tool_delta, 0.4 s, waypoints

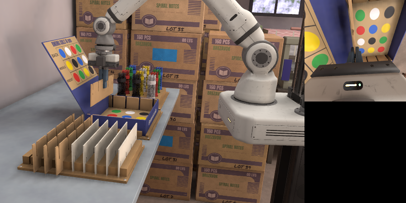R -178 310 1265, -1 100 -6, 98 0 -18, 2. Base. Camera 447, 1 28 96, 100 -4 0

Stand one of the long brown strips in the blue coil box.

R505500525500500500498 B500500500
